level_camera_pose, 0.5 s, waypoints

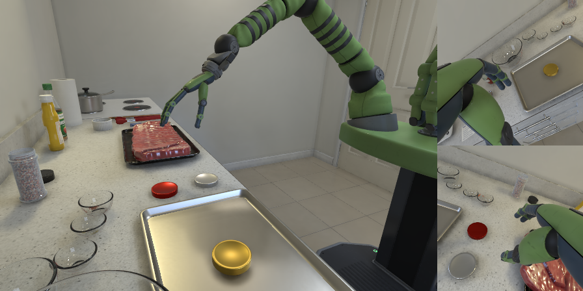R -57 180 719, 7 97 -24, -95 -1 -32, 82, tips 18 49 147, 25 142 130, 5 149 137. L 294 58 295, 0 100 0, 92 0 39, 118, tips 15 27 141, 23 -110 144, 6 -110 144. Camera 1243, 0 33 94, 100 -1 0
R486545430507597476405499468082t500500500i500500500m500500500 L573514324500600500592500539118t500500500i500500500m500500500

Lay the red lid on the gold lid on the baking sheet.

R477561411508594467404498471084t500496501
